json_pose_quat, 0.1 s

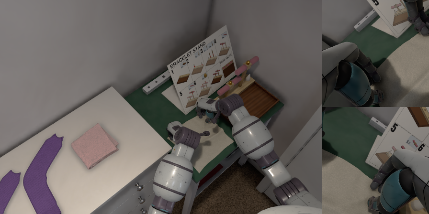R 790 -149 20, -2 -1 -100, 91 41 -2, 19, tips 21 37 153, 30 75 154, 6 77 154. L 701 26 20, -2 0 -100, -98 -20 2, 21, tips 22 -36 153, 30 -77 154, 6 -78 154. Base. Camera 52 279 1364, 53 -14 -83, -26 -97 0
{"right": {"position": [0.790, -0.149, 0.020], "rotation": [0.004, -0.543, -0.840, 0.010], "gripper": 0.019, "thumb": [0.021, 0.037, 0.153], "index": [0.030, 0.075, 0.154], "middle": [0.006, 0.077, 0.154]}, "left": {"position": [0.701, 0.026, 0.020], "rotation": [0.005, 0.776, -0.631, -0.006], "gripper": 0.021, "thumb": [0.022, -0.036, 0.153], "index": [0.030, -0.077, 0.154], "middle": [0.006, -0.078, 0.154]}, "base": [0.000, 0.000, 0.000]}

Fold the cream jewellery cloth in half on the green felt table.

{"right": {"position": [0.801, -0.144, 0.016], "rotation": [0.003, -0.543, -0.840, 0.011], "gripper": 0.021, "thumb": [0.022, 0.039, 0.153], "index": [0.030, 0.083, 0.156], "middle": [0.006, 0.078, 0.154]}, "left": {"position": [0.709, 0.030, 0.016], "rotation": [0.004, 0.776, -0.631, -0.010], "gripper": 0.020, "thumb": [0.021, -0.040, 0.153], "index": [0.030, -0.080, 0.155]}}
